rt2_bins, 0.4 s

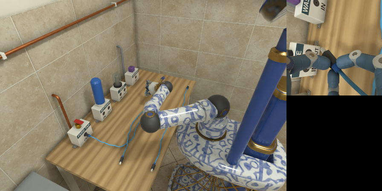R 524 -213 107, 68 -45 -57, -48 32 -82, 12, tips 0 -15 132, 14 5 132, -12 5 132. Camera 81 756 907, 35 -70 -63, -91 -42 -3

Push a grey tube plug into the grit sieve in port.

0 166 145 124 128 128 188 255 128 128 128 128 128 128 128 129 129
